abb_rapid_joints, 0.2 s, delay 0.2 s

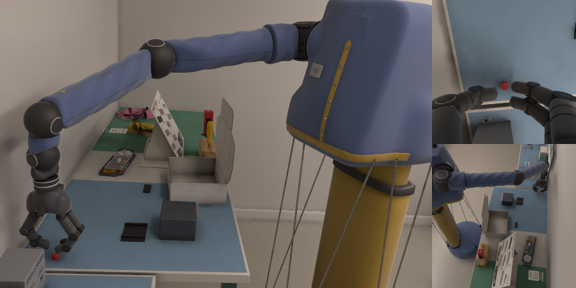R joints 83 4 -107 44 -74 10 -21, 966 -15 35, -4 2 -100, -89 46 5, 22, tips 0 -23 158, 15 22 161, -15 21 160. Torso joints 854. Camera 981 964 666, -41 -85 -32, -91 41 8
MoveAbsJ [83.0,4.2,-107.1,44.1,-73.5,9.6,-20.7], vmax, fine, tool0;
g_MoveTo 21.7;
Set_thumb [0.0,-22.6,158.5];
Set_index [15.2,21.6,160.5];
Set_middle [-15.2,21.4,160.0];
Set_torso [853.9];

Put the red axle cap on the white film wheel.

MoveAbsJ [81.8,3.6,-107.7,42.2,-72.6,9.7,-21.7], vmax, fine, tool0;
Set_thumb [0.0,-22.5,158.6];
Set_index [15.2,21.7,160.4];
Set_middle [-15.2,21.5,160.0];
